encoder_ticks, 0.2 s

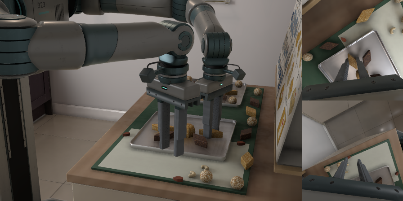R joints 90 50 -93 104 -91 86 -4, 602 -291 94, 0 0 -100, -85 53 0, 38. L joints 89 7 -102 76 92 -78 45, 655 -34 30, 0 0 -100, -40 -91 0, 29. Torso joints 659. Base. Camera 815 -1118 518, -29 90 -34, 95 31 0
3076,2613,986,3229,1015,3032,2007,38,3059,2133,891,2913,3091,1161,2556,29,659,0,0,2048

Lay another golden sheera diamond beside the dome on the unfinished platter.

3076,2613,986,3230,1015,3032,2007,38,3055,2132,890,2911,3088,1163,2556,27,659,0,0,2048
